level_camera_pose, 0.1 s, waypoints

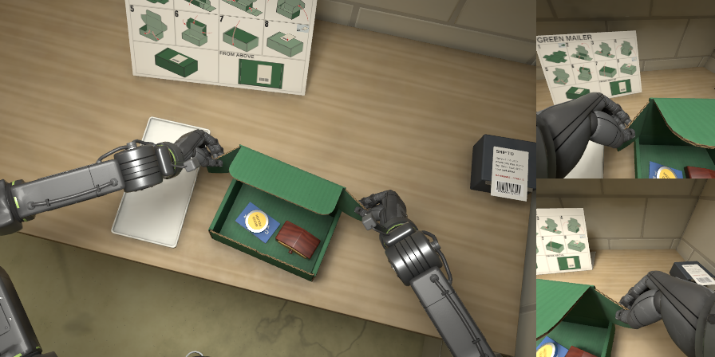R 180 1028 289, -56 79 24, 56 16 81, 0, tips 12 31 104, 17 42 105, 4 42 105, -10 44 101, -24 40 92. L -95 1027 381, 59 79 -15, -5 -15 -99, 0, tips 13 -35 104, 18 -49 104, 4 -47 104, -10 -43 102, -23 -45 92. Base. Camera 2043, 0 95 32, 100 0 0
R545757322444579524556516581000t500500500i500500500m500500500r500500500l500500500 L476757345559579485495485401000t500500500i500500500m500500500r500500500l500500500 B500500500

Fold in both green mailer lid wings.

R540758321441577524566529570000t502515495i500491496m500494497l501500500 L480757341562576483509471405000t501489495i500504498m500502500r500500499 B501500500
